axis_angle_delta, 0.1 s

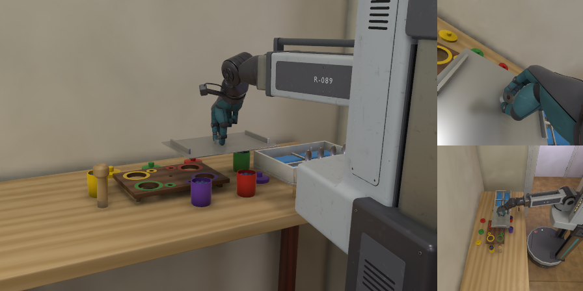R 627 189 137, 0 1 -100, 100 -6 0, 21, tips 15 28 122, 24 64 123, 6 65 123, -8 28 65, -17 31 56. Base. Camera -598 592 464, 92 -30 -26, -31 -95 2

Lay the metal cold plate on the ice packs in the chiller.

position: 1.5 -4.8 -0.2; rotation: -0.73 -0.61 -0.31 0.4; gripper: 0.7; thumb: 0.2 2.1 -0.7; index: -0.2 -1.1 -0.3; middle: 0.0 -0.9 -0.4; ring: 0.0 0.0 0.0; little: 0.0 0.0 0.1
base: 0.0 0.0 0.0
